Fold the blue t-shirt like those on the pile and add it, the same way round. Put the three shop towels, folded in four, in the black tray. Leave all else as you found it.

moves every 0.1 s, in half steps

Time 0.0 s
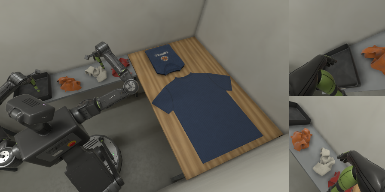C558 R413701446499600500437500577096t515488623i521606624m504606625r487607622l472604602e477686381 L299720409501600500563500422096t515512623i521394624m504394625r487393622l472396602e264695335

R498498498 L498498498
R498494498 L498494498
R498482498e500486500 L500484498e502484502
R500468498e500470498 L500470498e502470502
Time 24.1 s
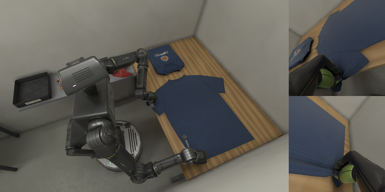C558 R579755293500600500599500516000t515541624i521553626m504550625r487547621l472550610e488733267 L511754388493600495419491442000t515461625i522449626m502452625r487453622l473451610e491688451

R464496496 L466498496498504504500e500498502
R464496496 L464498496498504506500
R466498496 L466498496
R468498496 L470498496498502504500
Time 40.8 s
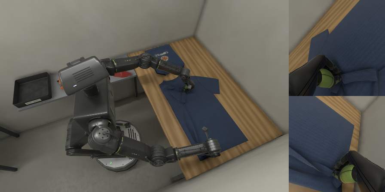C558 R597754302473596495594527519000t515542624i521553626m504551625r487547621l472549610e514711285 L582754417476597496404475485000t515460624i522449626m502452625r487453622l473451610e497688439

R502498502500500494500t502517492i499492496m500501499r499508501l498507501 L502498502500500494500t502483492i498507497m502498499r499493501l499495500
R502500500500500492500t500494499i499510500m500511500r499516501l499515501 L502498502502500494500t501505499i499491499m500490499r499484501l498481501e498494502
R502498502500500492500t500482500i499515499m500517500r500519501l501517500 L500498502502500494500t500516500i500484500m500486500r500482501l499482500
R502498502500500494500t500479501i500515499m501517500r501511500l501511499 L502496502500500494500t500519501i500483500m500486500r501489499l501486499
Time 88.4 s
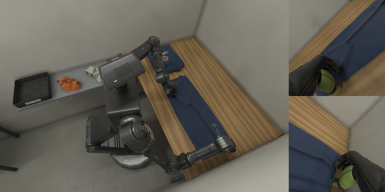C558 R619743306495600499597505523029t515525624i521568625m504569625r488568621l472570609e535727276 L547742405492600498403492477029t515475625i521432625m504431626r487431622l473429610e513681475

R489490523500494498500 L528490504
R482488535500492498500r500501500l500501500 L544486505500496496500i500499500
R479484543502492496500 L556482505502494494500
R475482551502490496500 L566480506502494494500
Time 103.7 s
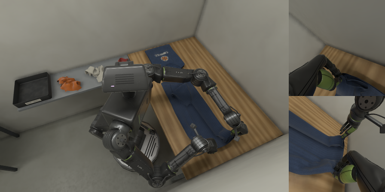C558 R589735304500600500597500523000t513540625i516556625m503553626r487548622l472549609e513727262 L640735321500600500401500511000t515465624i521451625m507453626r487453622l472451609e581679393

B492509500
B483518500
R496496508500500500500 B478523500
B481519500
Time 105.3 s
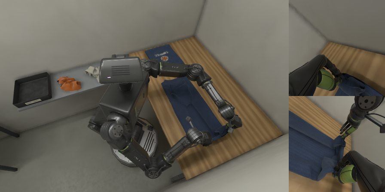C558 R584735315500600500597500523000t513540625i516556625m503553626r487548622l472549609e508727273 L636735332500600500401500511000t515465624i521451625m507453626r487453622l472451609e576679404

hold
hold
hold
R496490508 L496490508
R491480515 L491480517
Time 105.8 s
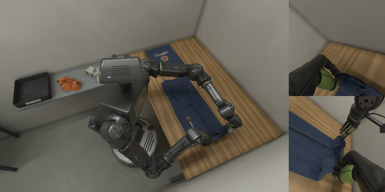C558 R584735316500600501597500523000t513540625i516556625m503553626r487548622l472549609e508727273 L636735332500600500401500511000t515465624i521451625m507453626r487453622l472451609e576678405

R486468527e518478495 L488468529500498500500
R484460535500498500500e523468489 L486462535
R484456537e527460488 L486456539
R484456539500498500500e528460494 L484456539
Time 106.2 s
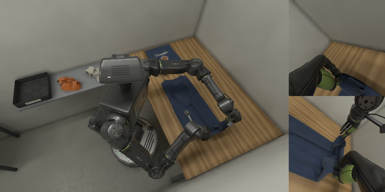C558 R581727322500600500597500524000t513540625i516556625m503553626r487548622l472549609e513721272 L633727339501600500401501511000t515465624i521451625m507453626r487453622l472451609e576675413

R484456537e528456494 L484458539500498502500
R484456539500498500500e529448490 L486456539
R484456539e529442488 L486456537500498500500
R484456537e529438490 L484456537500498500500
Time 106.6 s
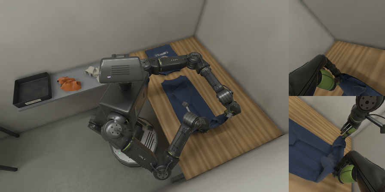C558 R578718331500600500597500525000t513540625i516556625m503553626r487548622l472549609e519710270 L630718348500600500400500509000t515465624i521451625m507453626r487453622l472451609e575670422

R482456537500498500500e527434492 L484458537
R484458537e524434493 L484458537
R486466529e518450499 L486466529
R489476519e512468503 L491476519
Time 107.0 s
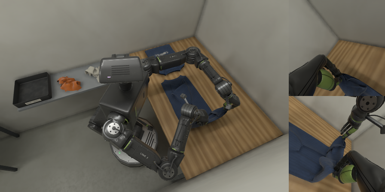C558 R575710338500600500597500526000t513540625i516556625m503553626r487548622l472549609e524697269 L628710356500600500400500509000t515465624i521451625m507453626r487453622l472451609e573667430

R494486508e506482500 L494486508
Re502496500 L498494502500498500500
hold
hold
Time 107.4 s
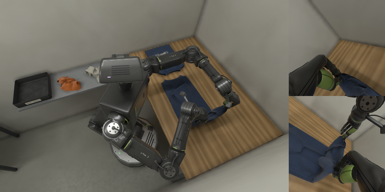C558 R575709340500600500597500526000t513540625i516556625m503553626r487548622l472549609e525695269 L627709357500600500400500508000t515465624i521451625m507453626r487453622l472451609e573666431

hold
hold
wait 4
R494490508e502492498 L494490508
R489480517500498498500e508474502 L489480517
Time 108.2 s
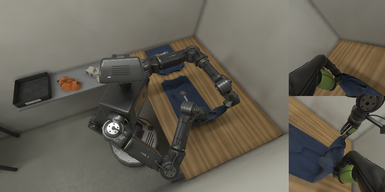C558 R574708341500600500596500526000t513540625i516556625m503553626r487548622l472549609e525694270 L627708358500600500400500508000t515465624i521451625m507453626r487453622l472451609e573666431

R484468529e514450505 L484468529
R482462539500498500500e517438511 L482462537500498500500
R481458543502498500500e517438517 L482460541
R481458543502498500500e515440519 L482458541502498502500
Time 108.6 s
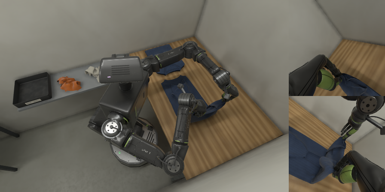C558 R571700349500600500596500528000t513540625i516556625m503553626r487548622l472549609e529682272 L624700366500600500400500507000t515465624i521451625m507453626r487453622l472451609e570664438

R482458541500498500500e517448525 L482458541
R480458541500496500500e514456533 L482458541
R480456541e510448529 L482458541500498500500
R480460541500498500500e506444526 L480460541
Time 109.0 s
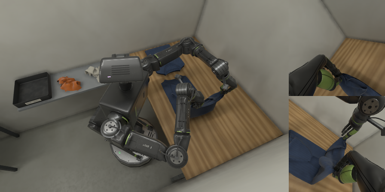C558 R567691358500600500595500530000t513540625i516556625m503553626r487548622l472549609e531671278 L620692375500600500400500506000t515465624i521451625m507453626r487453622l472451609e567661445

R482458541500498498500 L482456541500498500500
R482460539e504456530 L482460539
R484466531502498500500e501458524 L484466531
R489476521e497466512 L489476519
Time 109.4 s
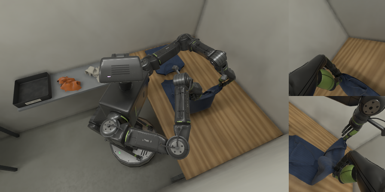C558 R564684366500600500595500531000t513540625i516556625m503553626r487548622l472549609e532660284 L617684383500600500400500505000t515465624i521451625m507453626r487453622l472451609e563659451

R491488510 L494488508
L496494502
R498498498
hold
